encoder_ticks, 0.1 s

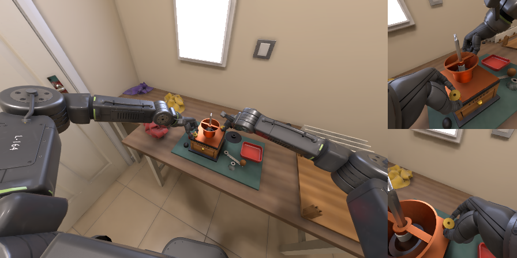R joints 74 34 -82 97 41 -63 95, 611 -51 129, 11 42 -90, 97 -26 0, 10, tips 12 23 104, 13 55 105, 6 37 59, -8 34 53, -17 33 48. L joints 101 45 -119 103 87 -24 48, 542 83 129, -16 -40 -90, -93 37 0, 12, tips 13 -21 104, 13 -55 105, 5 -36 58, -8 -34 51, -18 -33 47. Torso joints 700. Base. Camera 135 15 573, 70 13 -70, 18 -98 0
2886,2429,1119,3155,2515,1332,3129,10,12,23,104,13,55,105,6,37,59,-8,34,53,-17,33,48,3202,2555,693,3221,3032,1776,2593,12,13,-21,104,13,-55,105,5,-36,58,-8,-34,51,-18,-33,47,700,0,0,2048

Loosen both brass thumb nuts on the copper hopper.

2886,2431,1118,3155,2515,1337,3124,0,14,36,100,15,42,101,6,37,56,-8,34,51,-17,33,46,3204,2555,691,3225,3012,1776,2620,0,14,-27,103,14,-49,104,5,-36,56,-8,-34,50,-18,-34,45,700,0,0,2048
